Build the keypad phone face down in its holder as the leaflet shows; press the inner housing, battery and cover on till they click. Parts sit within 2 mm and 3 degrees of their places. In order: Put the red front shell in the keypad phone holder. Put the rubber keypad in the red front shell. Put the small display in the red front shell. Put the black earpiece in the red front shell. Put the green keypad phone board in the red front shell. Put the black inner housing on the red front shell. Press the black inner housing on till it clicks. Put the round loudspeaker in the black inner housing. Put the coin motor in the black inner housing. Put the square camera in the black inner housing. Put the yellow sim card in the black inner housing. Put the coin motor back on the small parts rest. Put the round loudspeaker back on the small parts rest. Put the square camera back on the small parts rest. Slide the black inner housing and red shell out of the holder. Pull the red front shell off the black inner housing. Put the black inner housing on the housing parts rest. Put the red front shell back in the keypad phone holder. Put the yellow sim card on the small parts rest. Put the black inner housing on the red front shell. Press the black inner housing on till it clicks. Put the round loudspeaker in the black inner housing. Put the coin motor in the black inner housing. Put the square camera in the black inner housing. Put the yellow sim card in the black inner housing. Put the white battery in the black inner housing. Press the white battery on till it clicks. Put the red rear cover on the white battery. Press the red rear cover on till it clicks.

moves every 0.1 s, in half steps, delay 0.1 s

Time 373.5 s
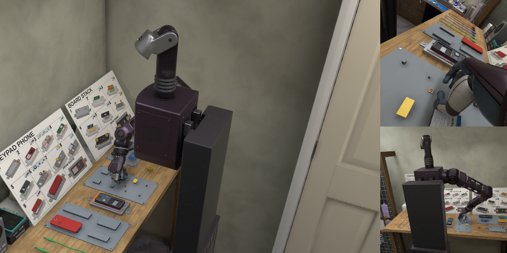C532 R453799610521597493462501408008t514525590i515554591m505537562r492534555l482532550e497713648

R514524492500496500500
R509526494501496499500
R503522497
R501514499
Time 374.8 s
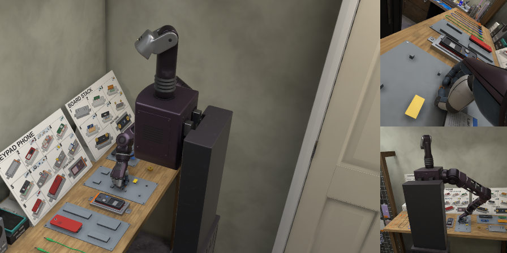C532 R456806609522597494465502406001t514529590i515550591m505537562r492534555l482532550e496717646

Rt500502500i500496500
Rt500503500i501495500
Rt500500499i500499500
Rt500501499i500498499m500500499r500500499l500501499
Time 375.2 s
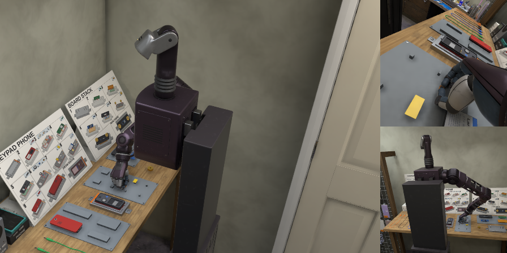C532 R456806608522597494465502406000t515530591i515547592m505537562r492534555l482532550e496717646

R501502499i500499498m500500498r500500498l500500498
Rt500503499i500497499m500500497l500500498
Rr500500498l500500498
Rr500501498
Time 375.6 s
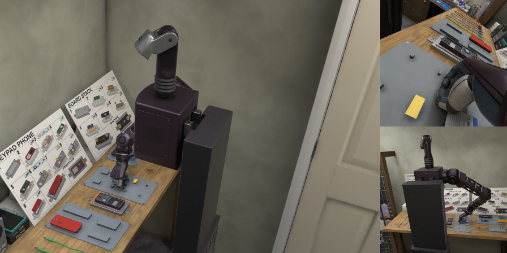C532 R456806609522597494465502406000t514530590i515547592m506537560r492534554l482533548e496717646

R499502499m500500499l500501499
hold
hold
R499492499
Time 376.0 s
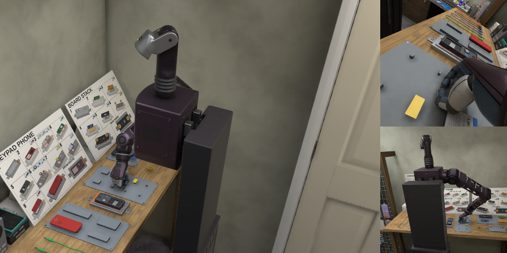C532 R456806609522597494465502406000t514529590i515547592m506537558r492534552l482534547e496717646

R499482496
R492470489
R485464479499502499500
R471470464
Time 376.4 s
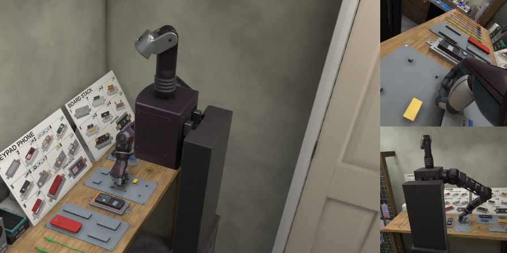C532 R455802607522597494464502407000t514530591i515547592m506537558r492534552l482534547e496714648

R461480454499502499500
R457486447499502499500
R457492447500504497500
R457494447
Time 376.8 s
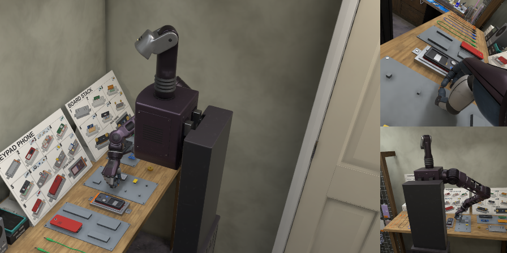C532 R448798599523597493463502407000t514530591i515547592m506537558r492534552l482534547e492716646

R457494447499502499500e455512480
R457494447499502499500
R459496450500504500500
R471500462
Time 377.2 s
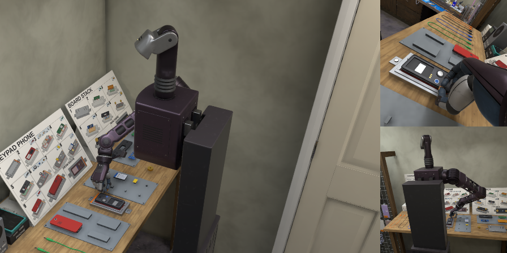C532 R438797588524597492461502408000t514530591i515547592m506537558r492534552l482534547e482719641

R483506477500502500500
R492506489
hold
hold
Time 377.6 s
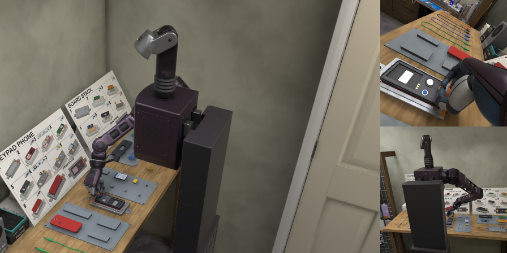C532 R434798583524597491460502408000t514530591i515547592m506537558r492534552l482534547e478721638

hold
R500506500496502496500
R500512500493504493500
R500512500493504493500
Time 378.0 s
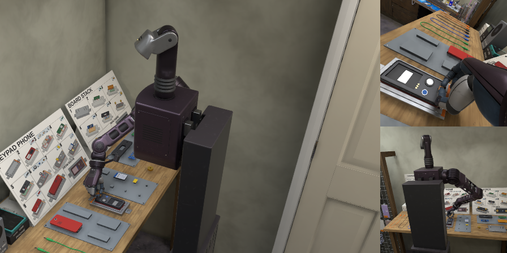C532 R434798583526596489459501409000t514530591i515547592m506537558r492534552l482534547e478721638

R500510497494502494500
hold
hold
hold
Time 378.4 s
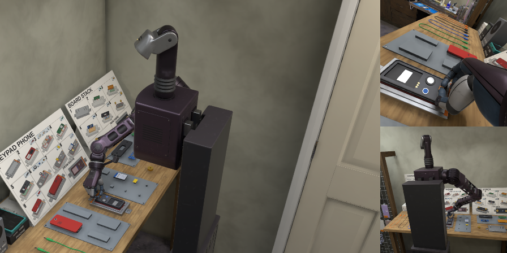C532 R434800583529595485458499409000t514530591i515547592m506537558r492534552l482534547e478723636

R500500500t500501500i500498499
Rt499500500i500499500
R501500499499500499500t500498500i500502500
Rt500496500i499505500
Ri499507500m500500501r500500501l500500501
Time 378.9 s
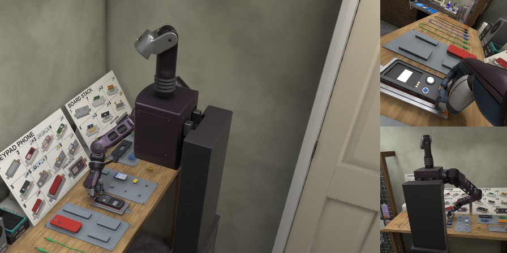C532 R434800583529594485458499409000t514529591i515547592m506537558r492534552l482534547e478723636

Rm500500502r500500502
Rt501500500i500502500l500500501
Ri500500499m500500503r500500502l500500501
Rl500500501
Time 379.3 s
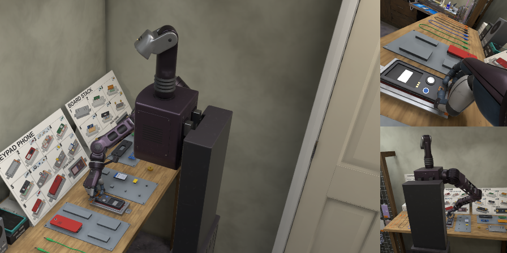C532 R434800583529594485458499409006t515526591i515553592m506536561r492534554l482534548e478723635

hold
Rr500499501
Rl500499501
hold
R500492500501500501500t499491500i499508500
R504478504
R518474519503498506500
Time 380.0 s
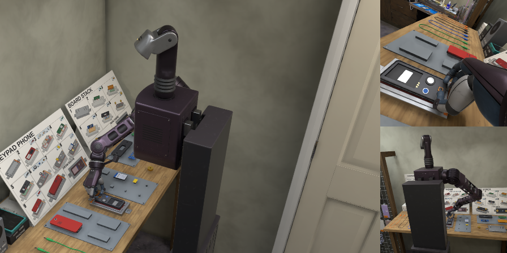C532 R434799583529595485458499409012t514522591i514557592m506537562r492533555l482533550e478723636

R538484541507494513500
R556494560508492517500
R563498570507492518500
R567498574508492520500e572458539
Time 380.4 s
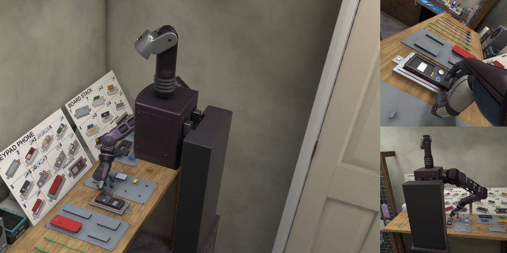C532 R444796596518598492462499407019t514517591i514561592m506537562r492533555l482533550e491716645

R567500577508492520500
R564500574508492520500
R562500568510492518500
R552502556507492516500
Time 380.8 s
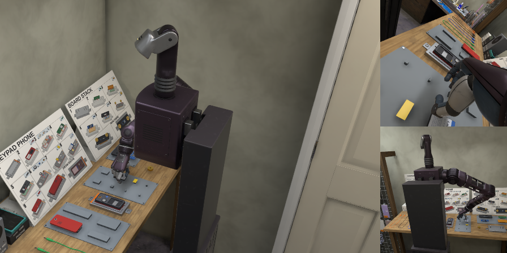C532 R456796610505600498467500406019t514517591i514561592m506537562r492533555l482533550e502709650

R536508540506494511500
R521510524504496507500
hold
hold
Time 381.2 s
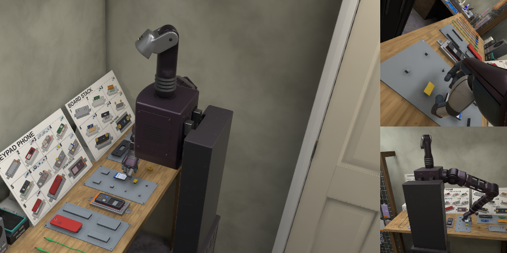C532 R463797618497600502471501404019t514517591i514561592m506537562r492533555l482533550e511705652

hold
R499500499
R500502497
R507510496
R516518493
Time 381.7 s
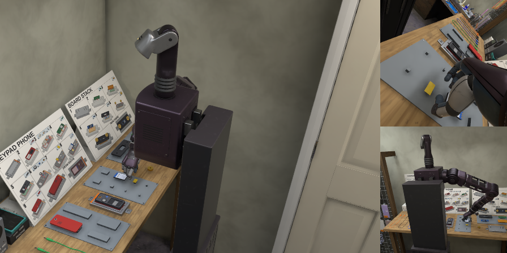C532 R463798618497600502471501404019t514517591i514561592m506537562r492533555l482533550e511705652

R513524493
R509524494
R504520496
R500514497
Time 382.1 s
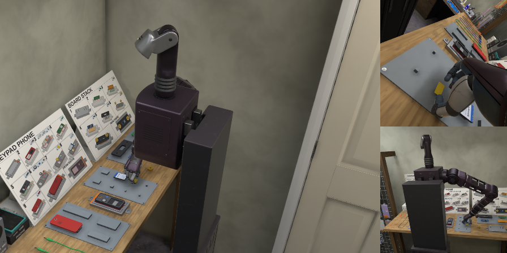C532 R466803617497600501471501404019t514517591i514561592m506537562r492533555l482533550e511708650

R499508499
hold
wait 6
Rt501505500i501495500
hold
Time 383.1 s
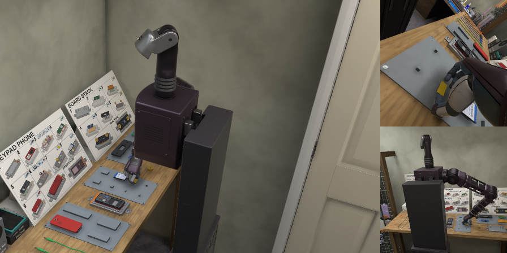C532 R466805617497600502471501404019t514517591i514561592m506537562r492533555l482533550e511709650

Ri500495500
Rt500502499i500495500
Ri501495500
R499500499t499498499i500499499
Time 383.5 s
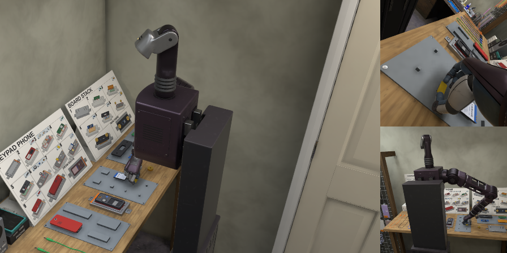C532 R466805617497600502471501404011t515522591i514555592m506537562r492533555l482533550e511709650

Rm500500499r500501499l501500499
R499500499t500499500
Rt500502500i500498500m500500498r500500498
Ri500498500
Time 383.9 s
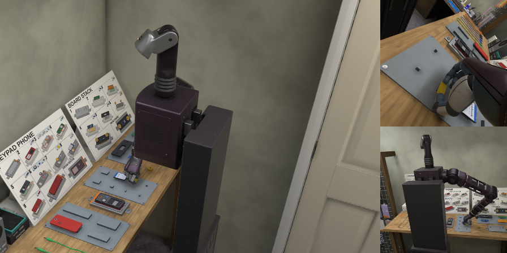C532 R466805617497600502471501404012t514520590i515554591m506537561r492534554l483533549e511709650

Rt500500501i500501500m500500502r500500501l500500501
R499496499t500501500i500499500m500500501
R499492499r499500500l500501500
R499486496m500500499l500500499
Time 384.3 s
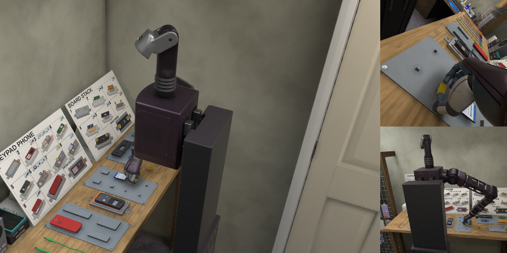C532 R466804617497600502471501404011t514521591i515554591m506537562r492534555l482533550e511709650

R499480493i500498499
R496478487500502500500m500500499r500500499l500500499
R489480474
R485484465
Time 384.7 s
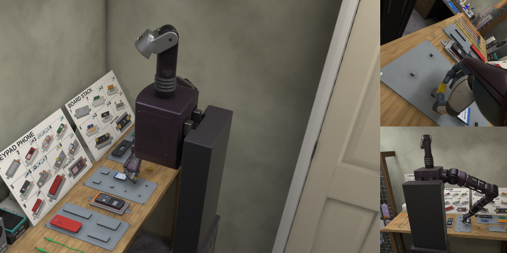C532 R465800615497600502470501405011t514522591i515554591m506537560r491534553l482533548e511706651

R485490459e482502501
R483494457
R483498457500502500500
R483498457
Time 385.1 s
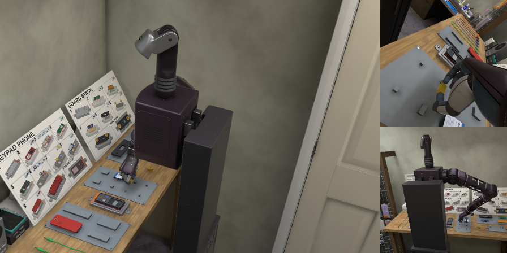C532 R461798606498600502470501405011t514522591i515554591m506537560r491534553l482533548e507708651

R483498457
R485498459
R485498459500502500500
R483498457
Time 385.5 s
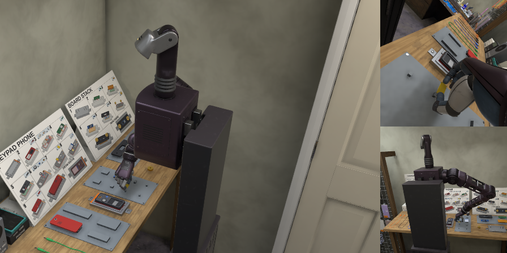C532 R458798598497600502469501405011t514522591i515554591m506537560r491534553l482533548e504711649

R485498456
R485498459
R483498457500502500500
R485498459
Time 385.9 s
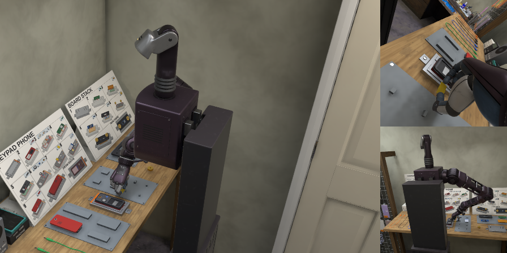C532 R454798589498600502468501405011t514522591i515554591m506537560r491534553l482533548e501716646

R485498456
R486498457
R485498459
R488500467500502500500
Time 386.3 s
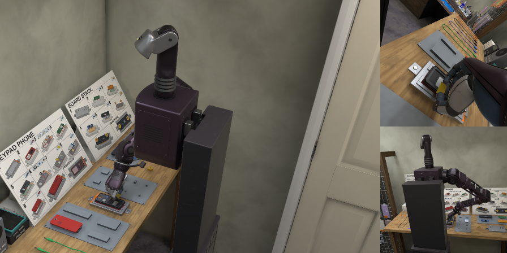C532 R452797581498600502468501405011t514522591i515554591m506537560r491534553l482533548e499720644

R490506479
R496508487
hold
hold
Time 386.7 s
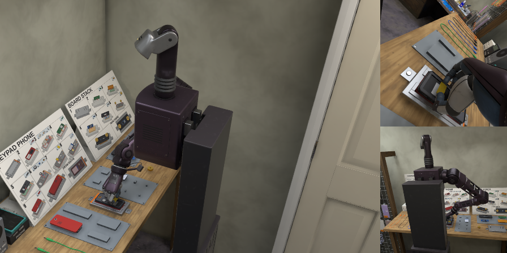C532 R450799577498600502467501406011t514522591i515554591m506537560r491534553l482533548e497723641

hold
R500506497501498501500
R500510494501496501500
hold
R500502497
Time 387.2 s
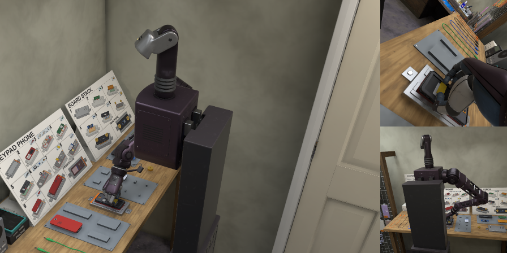C532 R450800577497600502468501405011t514522591i515554591m506537560r491534553l482533548e497724640

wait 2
Ri500499500
hold
Rt500499500i500501500
Rt500496500i500503500
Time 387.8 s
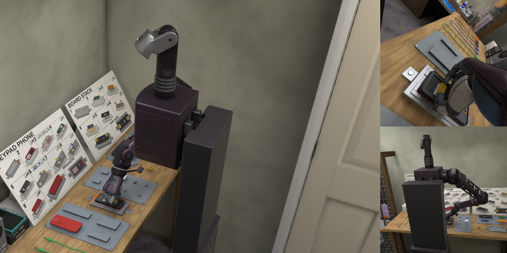C532 R450800577497600502468501405011t514522591i515554592m506537560r491534553l482533548e497724640

Ri500504500
hold
hold
Rt499499500
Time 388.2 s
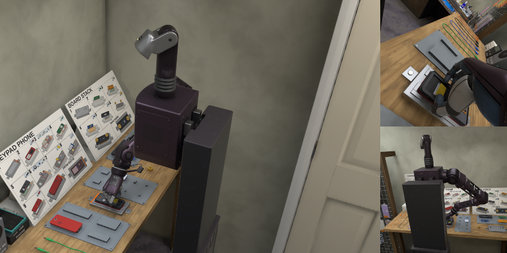C532 R450800577497600502468501405016t514518591i515557591m506537560r491534553l482533548e497724640

hold
hold
R496488499
R492476500
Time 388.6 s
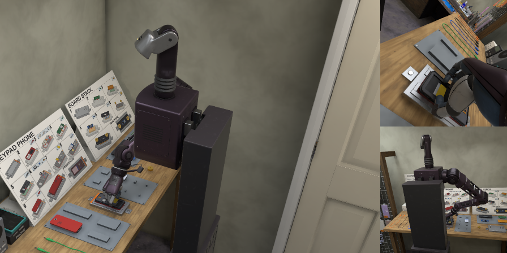C532 R450799577497600502468501405017t513517591i515558592m506537560r491534553l482533548e497724640

R483470503
R479474504
R484486504t500502500i499502500m500500501r500500501
Rt501502500l500500501
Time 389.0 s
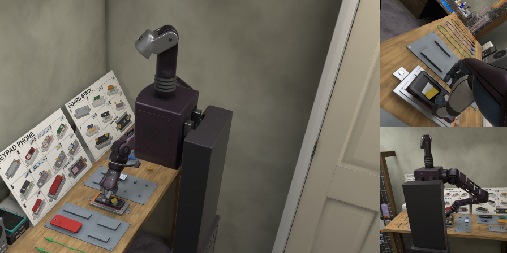C532 R446794578497600502468501405017t513517591i514558592m506537560r492534553l482533548e495722642

R499498499m500500502r500500502
Rl500500501
hold
Rt511506502i500506502m499500505r500500501
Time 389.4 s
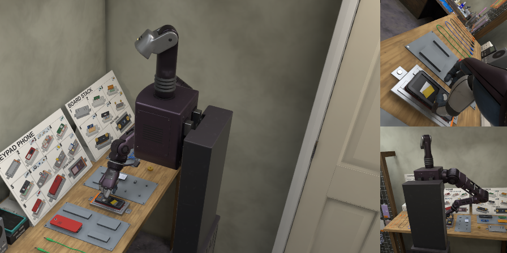C532 R446794578497600502468501405017t514519591i514560592m506536562r492534555l482533549e495722642

Rt531521500i500526507m498509526r500500514l501498504
Rt540537490i504546500m497545542r497522541l498505524
Rt530548478i506546491m498581523r494566538l489535537
Rt504549471i507532484m500580494r494582512l481564520
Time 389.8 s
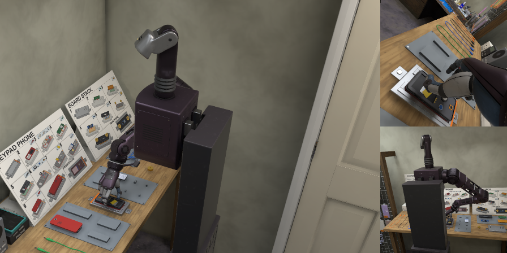C532 R446794578497600502468501405027t557553584i517605594m502580606r488557598l479540576e495722642

Rt490534478i506515489r497560488l486559500
Rt495515488i503504496m501511492r500525486l495530490
Rt496503498i502496503m500493506r500508493l500509493
Rt496493509i502492507m500459518r501482511l501496502
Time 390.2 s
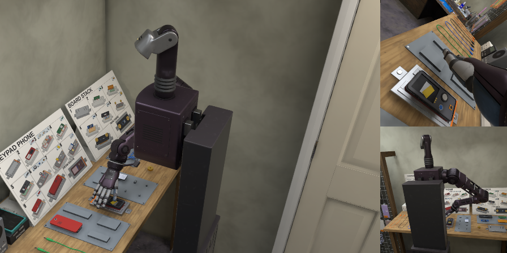C532 R446794578497600502468501405022t552585562i522617585m503622592r486618586l465596578e495722642

Rt489488515i502482514m501421499r504435510l507465510
Rt482484514i501480514m501423463r506417478l514438492
Rt482489508m500454451r505442453l514445466
Rt487494502i500492504m500488468r502480455l513474461
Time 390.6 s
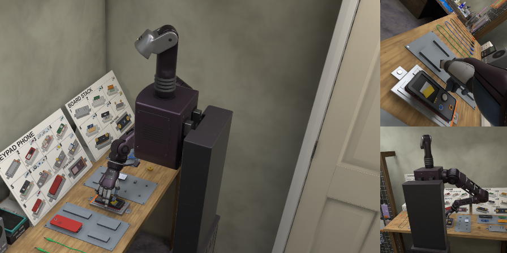C532 R446794578497600502468501405000t536571578i524598599m504537577r491539582l472543580e495722642

Rt495496501i500496502l505496479
Rt499498500m500500495l501500492
R501502501499502499500t500498501m500501496l499501497
R510506516490508501500t500498500l500501498
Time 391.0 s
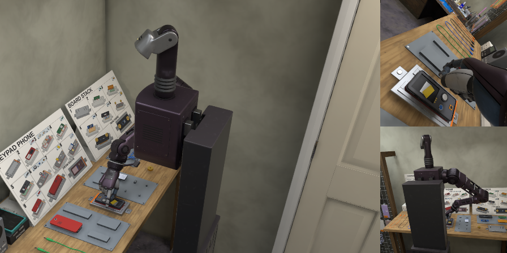C532 R446794578497600502468501405000t528567579i524593602m504533556r492532549l482531547e495722642

R520510531482516504500l500500499
R527512538477520505500
R527514541477520508500
R521518538480520508500
